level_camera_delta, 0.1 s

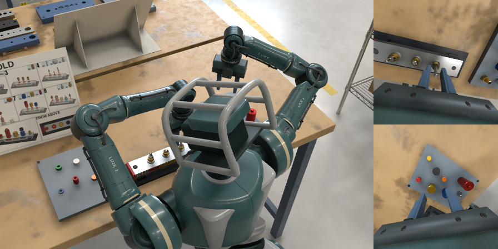R 174 992 1153, 0 100 0, 96 0 -28, 48. L 16 1054 956, 0 100 0, 88 0 48, 24. Base. Camera 1138, 2 72 70, 100 -3 0

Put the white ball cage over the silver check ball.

L500497500500500500500 B500500500
